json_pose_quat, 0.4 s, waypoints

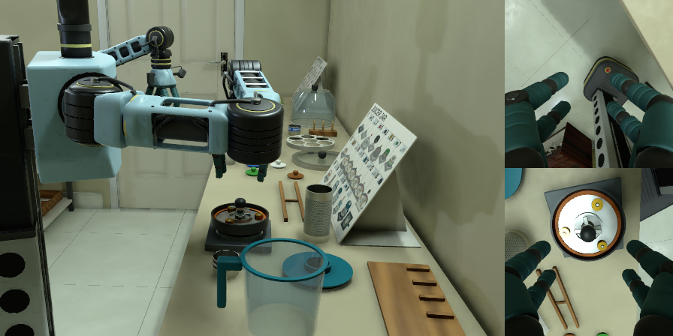R 389 -78 164, -1 0 -100, -87 50 1, 79, tips 19 -48 131, 19 47 131, -19 48 131, -19 -47 131. L 289 392 215, 0 0 -100, 47 -88 0, 42, tips 18 29 131, 19 -29 131, -19 -29 131, -19 29 131. Base. Camera 46 -1102 521, 32 90 -31, 94 -33 2
{"right": {"position": [0.389, -0.078, 0.164], "rotation": [0.005, 0.501, -0.866, -0.001], "gripper": 0.079, "thumb": [0.019, -0.048, 0.131], "index": [0.019, 0.047, 0.131], "middle": [-0.019, 0.048, 0.131], "ring": [-0.019, -0.047, 0.131]}, "left": {"position": [0.289, 0.392, 0.215], "rotation": [0.002, 0.970, 0.244, 0.001], "gripper": 0.042, "thumb": [0.018, 0.029, 0.131], "index": [0.019, -0.029, 0.131], "middle": [-0.019, -0.029, 0.131], "ring": [-0.019, 0.029, 0.131]}, "base": [0.000, 0.000, 0.000]}

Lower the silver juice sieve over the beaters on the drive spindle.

{"right": {"position": [0.558, -0.133, 0.163], "rotation": [-0.001, 0.504, -0.863, 0.000], "index": [0.019, 0.048, 0.131], "middle": [-0.019, 0.049, 0.131], "ring": [-0.019, -0.048, 0.131]}, "left": {"gripper": 0.043, "middle": [-0.019, -0.030, 0.131]}, "base": [0.000, 0.000, -0.001]}
